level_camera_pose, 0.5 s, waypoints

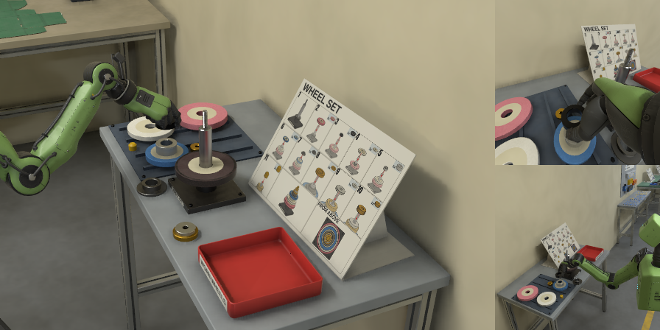R -199 811 1607, 18 84 51, 94 0 -33, 33, tips 15 14 125, 15 79 126, 6 45 63, -10 42 56. Base. Camera 930, 1 50 86, 100 -2 0
R450703652518584551594500467033t500500500i500500500m500500500r500500500 B500500500

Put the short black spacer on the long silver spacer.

R450710652517584552595500469018t501515498i502484498
